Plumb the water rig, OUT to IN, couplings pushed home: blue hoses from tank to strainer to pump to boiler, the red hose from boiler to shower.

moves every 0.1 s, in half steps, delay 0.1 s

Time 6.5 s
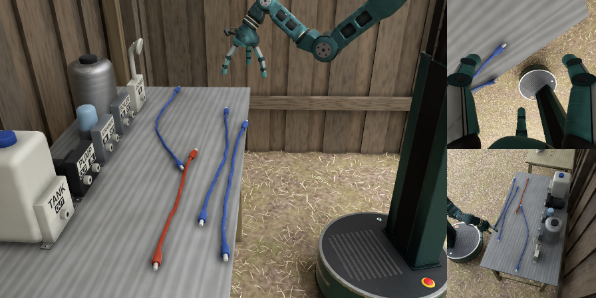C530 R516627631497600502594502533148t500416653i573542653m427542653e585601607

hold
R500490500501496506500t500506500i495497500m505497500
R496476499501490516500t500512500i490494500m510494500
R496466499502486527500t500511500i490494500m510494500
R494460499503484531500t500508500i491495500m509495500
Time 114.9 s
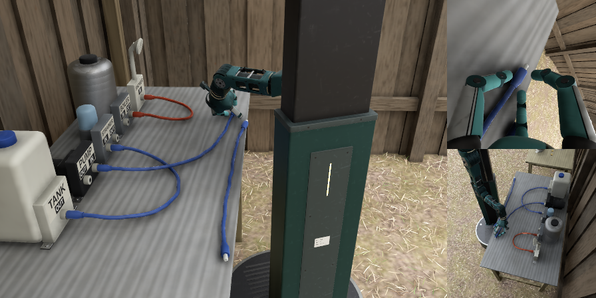C530 R502663614536568564590457494032t500479651i522513652m478513652e551603540

R504520499t500509501i490494500m510494500
Rt500499502m504498501
Rt500499499i497498497m504498497
Rt500503497i492495494m509495494
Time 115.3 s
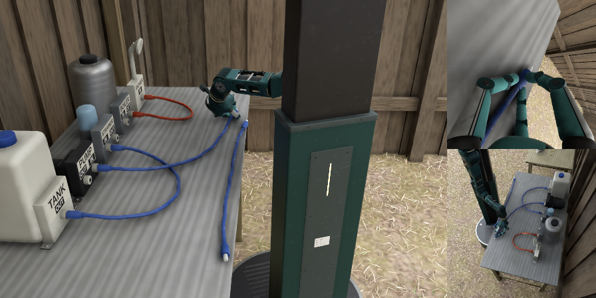C530 R502663614536567565590457494018t500485651i515509653m483510653e551603540

Rt500507495i488493491m513492492
Rt500506497i488493493
Rm512493494
hold
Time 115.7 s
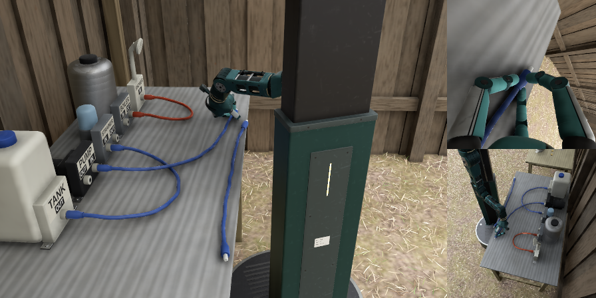C530 R502664614536567565590457494017t500486650i515509651m483510651e551603540

R505510497
R505500497
R507488497
R504470499t500507497i491494496
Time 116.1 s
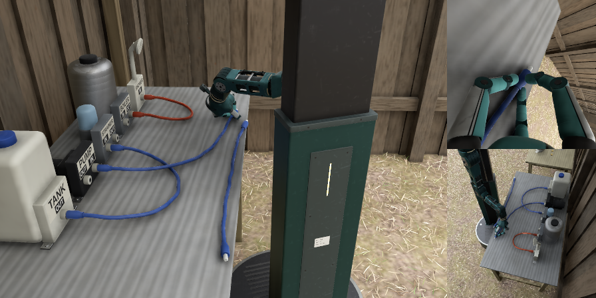C530 R503663614536568564590457494015t500485651i512507649m484509651e552603540

R502460500t500506497i497498499m509495496
R500470500t500505498i501500501m506496497
Ri502500501m506495497
Ri502500501m506495497
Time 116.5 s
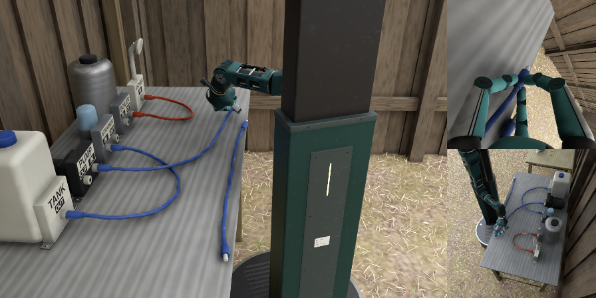C530 R503657613537568564590457495015t500484651i511507649m484509651e552603539

Rt500506497i501499500m506495497
Ri501499500m505494497
Ri501498500m505494497
R498488498i501498500m505494497
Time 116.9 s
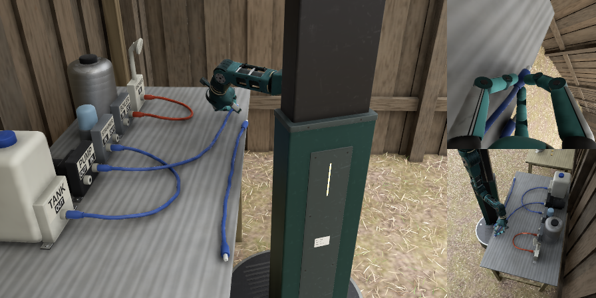C530 R503657613537568564590457495015t500484651i512507649m484509651e552603539

R496466497500498500500i501498501m505493497
R486458488500488500500i501498501m505493497
R472466473502476502500t500506497i501498501m505493497
R461480462502466502500i501498500m505493497
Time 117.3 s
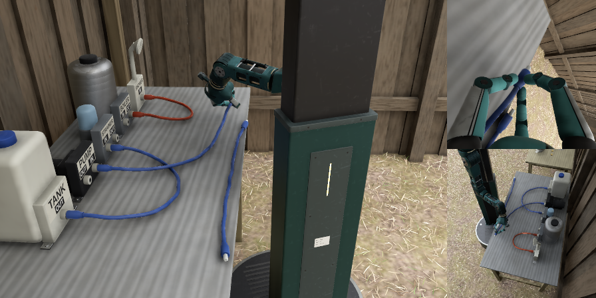C530 R499650611530568567590457502015t500484651i512507650m484509651e554603538

R456492459501462504500i502498500m505493497
R454498458501462504500t500507496i501497499m506492496
R456500461503462505500i502498500m505492496
R456500461503460505500t500508496i500497500m506491496
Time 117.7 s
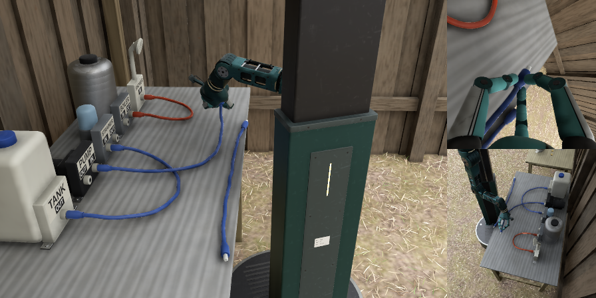C530 R489649602508567574587459527015t500485650i512507650m484509651e560602537

R454500460502460502500t500507497i502498501m505492497
R454500460502462502500t500508496i501497500m506491496
R456500459501462504500t500509496i499496499m508490495
R456500459501462504500t500508496i501497500m506491496
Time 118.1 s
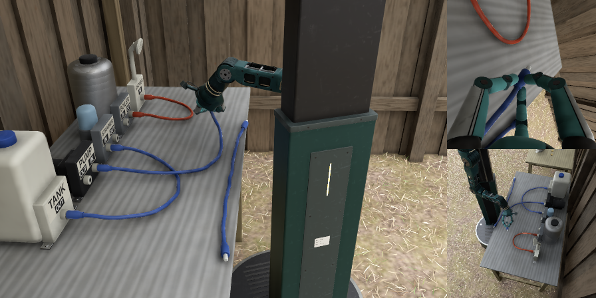C530 R479649593485565574577460550015t500485650i512507650m484509651e563602537

R456500461501460504500t500507496i502498500m505492496
R453500462501460504500t500508496i501497500m506490496
R453500462501462504500t500509495i500496499m508489494
R454498460501462504500t500510495i498495499m509488494
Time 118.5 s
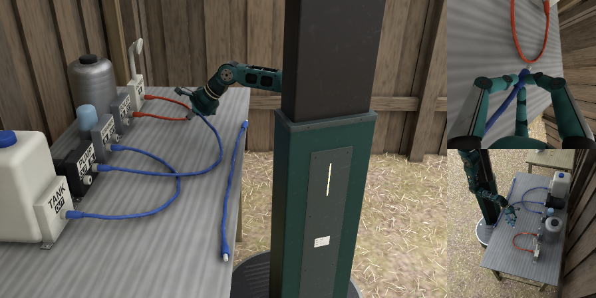C530 R468649585463564568561462569015t500485650i512507650m484509651e563602537

R456500461502460502500t500507496i502498500m505492496
R455500463502460502500t500508496i501497500m506491496
R453500462501462504500t500507496i502497500m505491496
R453498462501462504500t500509496i500496500m507490495
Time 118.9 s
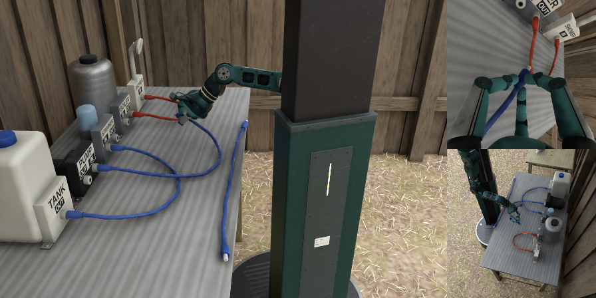C530 R458649576444561555540461583015t500485650i512507650m484509651e560602538

R453500462501460504500t500507496i502498500m505492496
R453500462501460504500t500508496i501497500m506490496
R453500462504460503500t500507496i502498500m505492496
R453498462504462503500t499508496i501497500m507490496
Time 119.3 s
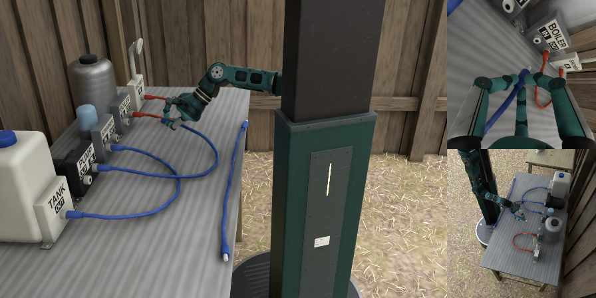C530 R446648566427558535512460591015t500485650i513507650m484509651e554603540

R453500462501462504500t499509495i500496499m508489494
R451502464501462504500t499510495i498495499m509488494
R447506465502462502500t499507496i502498500m505492496
R444514471502466502500i502498501m505492497
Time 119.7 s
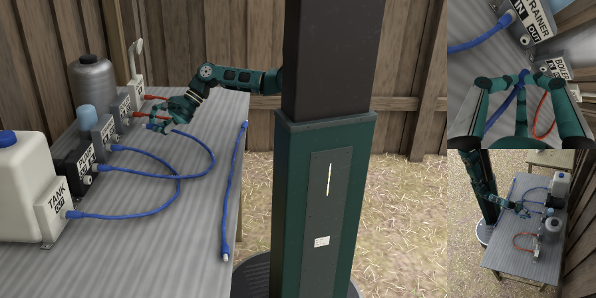C530 R435649558418556515488459590015t500485650i512507650m484509651e543603544

R444524481502476502500i502497500m506491496
R451530492500488500500i501497500m506491496
R460530498t499508496i500496499m508490495
R473522502500498500500t499509495i499495498m509489494
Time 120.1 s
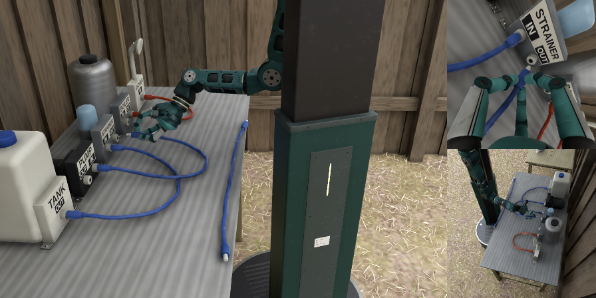C530 R425655556417556508481458589015t500485650i513507650m484509651e531601548

Rt499510495i498495498m509488493
R500502502t499509496i501496500m507490495
Rt499507497i502498501m505492497
Ri502498501m505492497
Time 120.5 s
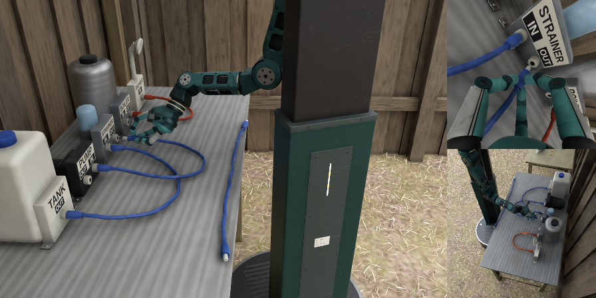C530 R424656556417555507480458589015t500485650i513507650m484509651e530601548

Ri502498500m505492497
Ri502497500m506491496
Ri502497500m506491496
Ri502497500m506491496
R494500499500506500500i502497500m506491496
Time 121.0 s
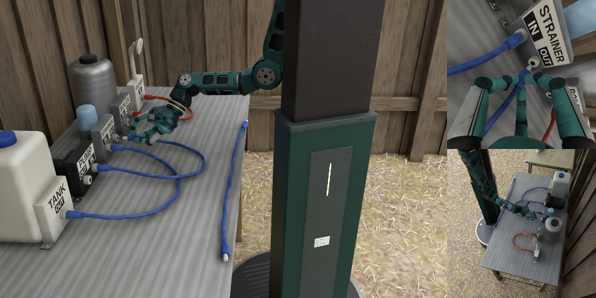C530 R424656557417555508481458589016t500485650i513507651m483510651e530601548

R484500496500514500500i502497500m506491496
R479502495500518500500i502497500m506491496
R478502497500516500500i501497500m506491496
R478500499i501497500m506491496
